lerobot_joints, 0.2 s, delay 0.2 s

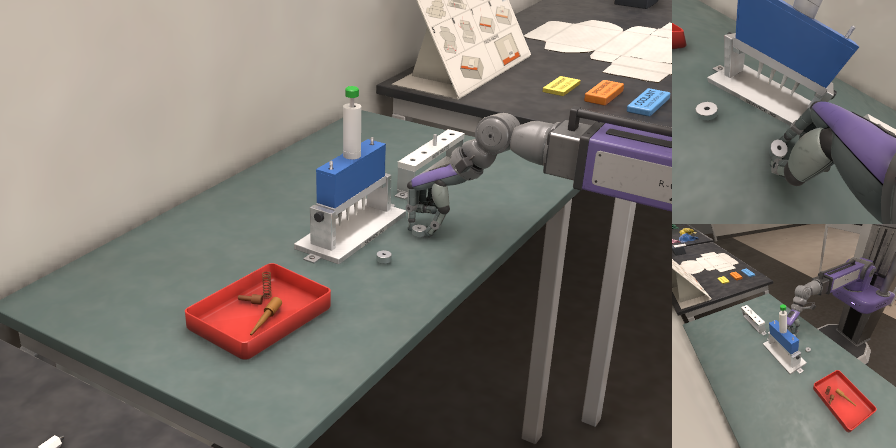R joints -9 91 37 13 -53 4, 664 158 16, -3 25 -97, 99 11 0, 5, tips 15 30 122, 16 66 123, 6 33 81, -8 30 74, -17 31 65. Torso joints 459. Base. Camera -222 1408 824, 58 -67 -47, -75 -66 0
{"j1.pos": -8.9, "j2.pos": 90.9, "j3.pos": 37.0, "j4.pos": 12.6, "j5.pos": -53.4, "j6.pos": 3.6, "grip.pos": 5, "thumb_x.pos": 15.1, "thumb_y.pos": 29.9, "thumb_z.pos": 121.7, "index_x.pos": 15.5, "index_y.pos": 66.2, "index_z.pos": 122.8, "middle_x.pos": 6.3, "middle_y.pos": 33.3, "middle_z.pos": 80.9, "ring_x.pos": -8.0, "ring_y.pos": 30.0, "ring_z.pos": 73.5, "little_x.pos": -16.5, "little_y.pos": 30.8, "little_z.pos": 64.8, "t1.pos": 459.4, "forward.pos": 0.0, "left.pos": 0.0, "turn_left.pos": 0.0}

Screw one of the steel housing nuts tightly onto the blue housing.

{"j1.pos": -8.9, "j2.pos": 92.0, "j3.pos": 36.9, "j4.pos": 12.4, "j5.pos": -54.4, "j6.pos": 3.8, "grip.pos": 0, "thumb_x.pos": 16.1, "thumb_y.pos": 41.4, "thumb_z.pos": 118.7, "index_x.pos": 16.5, "index_y.pos": 55.2, "index_z.pos": 120.7, "middle_x.pos": 7.0, "middle_y.pos": 31.6, "middle_z.pos": 74.5, "ring_x.pos": -7.9, "ring_y.pos": 28.4, "ring_z.pos": 67.3, "little_x.pos": -15.8, "little_y.pos": 29.8, "little_z.pos": 59.8, "t1.pos": 459.5, "forward.pos": 0.1, "left.pos": -0.1, "turn_left.pos": 0.0}
